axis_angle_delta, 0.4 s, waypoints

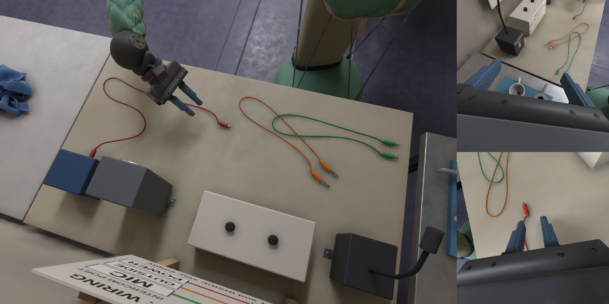R 493 -626 904, 42 60 -68, 82 -58 0, 28. L 779 39 1097, 6 -82 -56, -98 6 -20, 110. Camera 849 -512 1529, -32 -4 -95, 7 99 -7

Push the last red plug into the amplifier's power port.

right position: 1.0 4.5 -3.9; rotation: 0.02 0.03 1.00 6.7
left position: 0.0 0.0 0.0; rotation: -0.81 -0.58 -0.02 0.1
